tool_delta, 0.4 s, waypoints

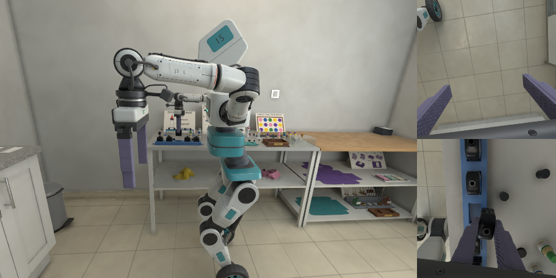R -219 364 1470, 0 100 1, 4 -1 100, 26. L -178 224 464, 0 100 0, 10 0 -100, 128. Base. Camera 469, 1 28 96, 100 -4 0

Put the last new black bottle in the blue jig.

R498474500501500484474 B499500500
